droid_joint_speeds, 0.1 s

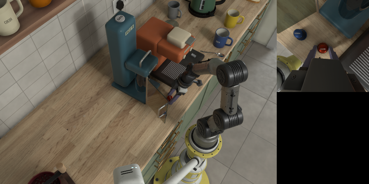R joints 32 -17 30 130 34 36 -100, 243 -62 20, 26 22 -94, 65 -76 0, 42. Camera -77 564 1109, 36 -42 -83, -78 -63 -1

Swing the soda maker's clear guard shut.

[0.00, 0.00, 0.00, 0.00, 0.00, 0.00, 0.00, 0.50]
